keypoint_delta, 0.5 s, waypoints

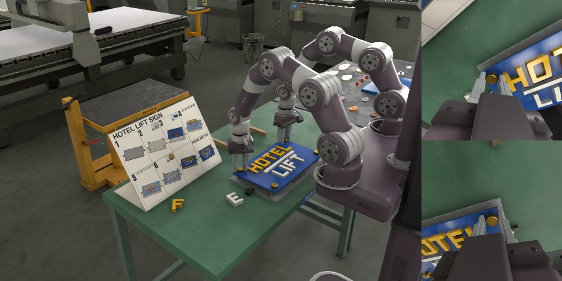R 285 816 1433, 0 100 0, 77 0 64, 30. L 80 809 1216, 0 100 -1, 99 0 11, 29. Base. Camera 871, -2 49 87, 100 4 0

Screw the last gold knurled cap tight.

R500500500550500483449499516 L500500501469500538533499458 B500500500
